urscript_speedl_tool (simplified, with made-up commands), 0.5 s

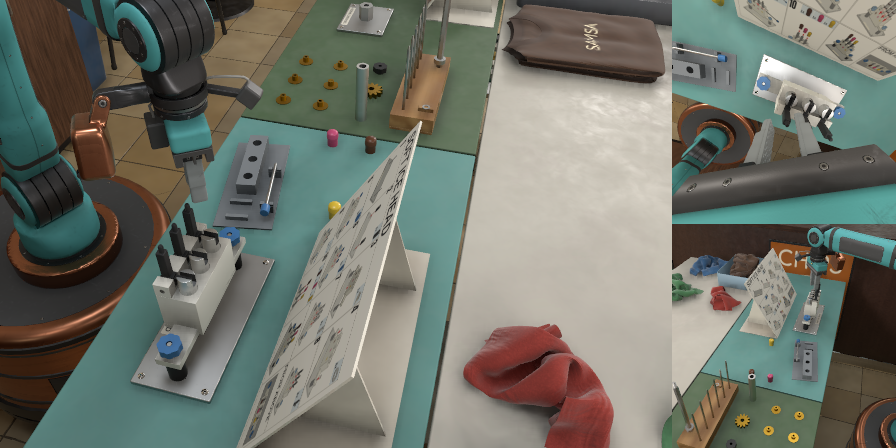R -184 547 630, 0 100 -2, 34 -1 -94, 30. Camera 1572, 0 70 71, 100 0 0

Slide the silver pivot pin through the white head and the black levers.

speedl(in_tool([0.150, -0.130, 0.103, -0.05, -0.06, -1.30]), a=5)
rq_move(186)
